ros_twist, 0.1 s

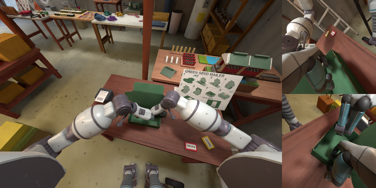R 418 -147 30, 2 -36 -93, 11 93 -36, 5, tips 26 40 131, 28 76 134, 9 56 80. L 392 -20 112, 35 -3 -93, 19 98 4, 16, tips 24 -33 133, 26 -83 135, 8 -54 92. Base. Head 0 54. Camera 122 1 743, 59 0 -81, 0 -100 0

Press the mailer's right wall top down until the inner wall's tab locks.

right_twist: {linear: {x: 0.000, y: 0.000, z: 0.000}, angular: {x: 0.00, y: 0.00, z: 0.00}}
right_gripper: {position: 0.000}
right_thumb: {thumb_x: 0.016, thumb_y: 0.006, thumb_z: -0.002}
right_index: {index_x: 0.000, index_y: 0.000, index_z: 0.000}
right_middle: {middle_x: 0.000, middle_y: 0.010, middle_z: -0.012}
left_twist: {linear: {x: -0.051, y: -0.155, z: -0.009}, angular: {x: -0.16, y: -0.25, z: 0.00}}
left_gripper: {position: 0.015}
left_thumb: {thumb_x: 0.000, thumb_y: 0.000, thumb_z: 0.000}
left_index: {index_x: 0.000, index_y: 0.000, index_z: 0.000}
left_middle: {middle_x: 0.000, middle_y: 0.000, middle_z: 0.000}
cmd_vel: {linear: {x: 0.000, y: 0.000}, angular: {z: 0.00}}
head: {pan: 0.00, tilt: 0.00}
